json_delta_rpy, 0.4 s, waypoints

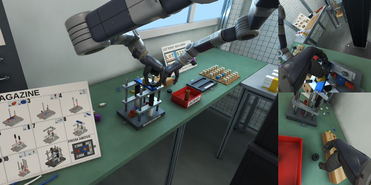R 504 -289 62, 0 0 -100, 53 85 0, 43, tips 15 18 124, 24 76 126, 6 76 125, -10 40 66, -21 39 60. L 382 -1 204, 1 0 -100, 63 78 1, 24, tips 15 -27 124, 24 -66 125, 7 -67 125, -10 -41 58, -21 -41 52. Base. Camera -126 557 608, 62 -58 -52, -66 -75 5

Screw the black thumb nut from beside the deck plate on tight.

{"right": {"position": {"x": 0.2, "y": -0.4, "z": -0.3}, "rotation": {"roll": 0.1, "pitch": 0.0, "yaw": 0.0}, "thumb": {"thumb_x": 0.1, "thumb_y": -0.2, "thumb_z": 0.0}, "middle": {"middle_x": 0.0, "middle_y": 0.1, "middle_z": 0.0}, "ring": {"ring_x": 0.0, "ring_y": 0.0, "ring_z": 0.2}, "little": {"little_x": 0.7, "little_y": 0.7, "little_z": -0.5}}, "left": {"position": {"x": 0.7, "y": -1.1, "z": -1.1}, "rotation": {"roll": -0.2, "pitch": 0.3, "yaw": -51.7}, "grip": 0.09, "thumb": {"thumb_x": -1.9, "thumb_y": -12.6, "thumb_z": -3.0}, "index": {"index_x": -1.2, "index_y": 6.0, "index_z": -1.6}, "middle": {"middle_x": -0.5, "middle_y": 8.8, "middle_z": -2.5}, "ring": {"ring_x": -1.0, "ring_y": -1.5, "ring_z": -1.9}, "little": {"little_x": 0.2, "little_y": -0.4, "little_z": -0.4}}}
